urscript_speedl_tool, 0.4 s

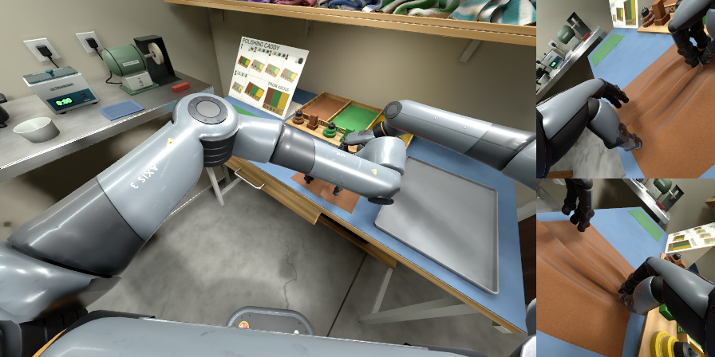R 301 461 503, -1 100 0, -85 -1 53, 0, tips 14 44 121, 24 53 125, 6 57 124, -13 49 121. L 184 445 372, -1 100 0, 66 1 -75, 72, tips 17 -3 124, 28 -92 125, 6 -91 125, -16 -88 122. Base. Head 5 49. Camera 1298, 0 75 66, 100 0 0

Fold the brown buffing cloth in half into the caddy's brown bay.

speedl(in_tool([0.000, 0.000, 0.000, 0.00, 0.00, 0.00]), a=5) # right
rq_move(255) # right
set_thumb([0.000, 0.000, 0.000]) # right
set_index([0.000, 0.000, 0.000]) # right
set_middle([0.000, 0.000, 0.000]) # right
set_ring([0.000, 0.000, 0.000]) # right
speedl(in_tool([0.000, 0.002, 0.006, 0.00, 0.00, 0.00]), a=5) # left
rq_move(31) # left
set_thumb([0.000, 0.000, 0.000]) # left
set_index([0.000, 0.000, 0.000]) # left
set_middle([0.000, 0.000, 0.000]) # left
set_ring([0.001, -0.008, -0.001]) # left
set_base([0.000, 0.000, 0.000])
set_head([0.00, 0.00])
